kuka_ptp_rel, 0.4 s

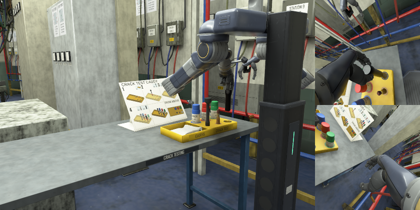R joints 101 60 -55 111 90 -99 -29, 334 -400 264, 0 1 -100, 86 51 1, 56, tips 15 11 124, 24 82 125, 7 82 126, -10 40 66, -22 39 59. L joints -2 57 -74 124 39 -96 45, 245 -108 215, 0 1 -100, -49 87 1, 28, tips 15 -24 124, 25 -67 125, 5 -68 125, -10 -43 56, -22 -42 50. Torso joints 634. Base. Camera -662 1014 420, 80 -56 -20, -58 -82 -2

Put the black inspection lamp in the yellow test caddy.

R: PTP_REL {A1 0.03, A2 -0.01, A3 0.02, A4 -0.10, A5 0.03, A6 -0.02, A7 -0.11}
L: PTP_REL {A1 5.19, A2 -6.10, A3 -9.65, A4 -1.60, A5 -7.75, A6 6.99, A7 -2.24}
L: GRIP(13.8)
